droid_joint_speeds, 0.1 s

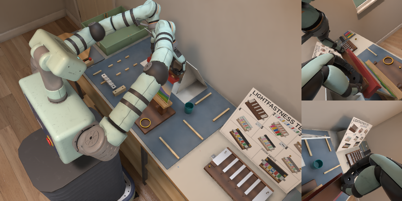R joints 121 21 -109 54 156 -132 161, 553 -72 319, -22 0 -98, 32 -95 -7, 22, tips 13 22 104, 18 58 105, 3 57 105. L joints 86 34 -43 56 147 -117 -5, 551 79 320, -22 -1 -98, 0 100 -1, 22, tips 13 -22 104, 17 -58 105, 3 -56 105. Torso joints 275. Base. Camera -46 -626 1192, 37 45 -81, 78 -62 1

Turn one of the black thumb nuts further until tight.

[-0.01, -0.01, 0.00, -0.02, 0.00, 0.00, -0.01, 0.92, 0.000, 0.020, -0.011, 0.006, -0.019, -0.011, -0.001, -0.009, -0.002, 0.00, -0.01, 0.00, -0.03, 0.00, -0.01, -0.01, 0.91, 0.007, -0.026, 0.000, 0.000, 0.000, 0.000, 0.000, 0.000, 0.000, 0.000, 0.000, 0.000, 0.00]
